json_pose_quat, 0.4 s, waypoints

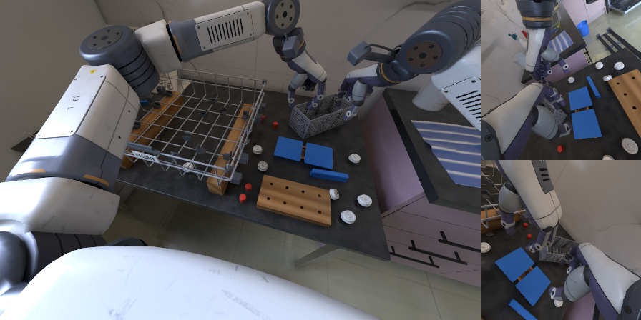R 590 -144 233, 0 0 -100, 97 25 0, 34, tips 15 13 124, 15 80 125, 6 44 74, -10 40 66, -21 39 59. L 583 -30 234, 0 1 -100, -25 97 1, 36, tips 15 -21 124, 24 -72 125, 6 -72 125, -10 -40 66, -22 -39 59. Base. Camera 122 21 513, 59 17 -79, 28 -96 0
{"right": {"position": [0.590, -0.144, 0.233], "rotation": [0.000, 0.610, 0.792, 0.001], "gripper": 0.034, "thumb": [0.015, 0.013, 0.124], "index": [0.015, 0.080, 0.125], "middle": [0.006, 0.044, 0.074], "ring": [-0.010, 0.040, 0.066], "little": [-0.021, 0.039, 0.059]}, "left": {"position": [0.583, -0.030, 0.234], "rotation": [0.001, 0.128, -0.992, -0.003], "gripper": 0.036, "thumb": [0.015, -0.021, 0.124], "index": [0.024, -0.072, 0.125], "middle": [0.006, -0.072, 0.125], "ring": [-0.010, -0.040, 0.066], "little": [-0.022, -0.039, 0.059]}, "base": [0.000, 0.000, 0.000]}

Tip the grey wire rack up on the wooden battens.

{"right": {"ring": [-0.010, 0.041, 0.066]}, "left": {"middle": [0.006, -0.073, 0.125], "little": [-0.021, -0.039, 0.060]}, "base": [0.000, 0.048, -0.044]}
